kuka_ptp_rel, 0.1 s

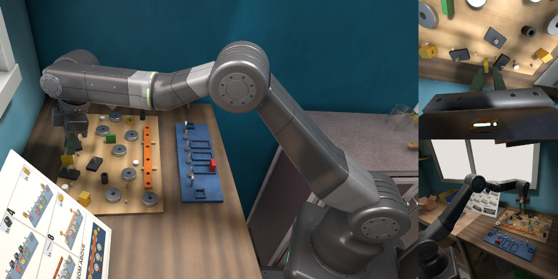R joints -11 64 34 8 73 -40, 801 112 930, 12 15 -98, -77 64 0, 20. Torso joints 443. Base. Camera 335 555 1509, 18 -75 -64, -92 -36 17

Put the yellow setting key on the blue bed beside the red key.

PTP_REL {A1 -0.11, A2 0.28, A3 -0.28, A4 -0.20, A5 -0.12, A6 0.86}
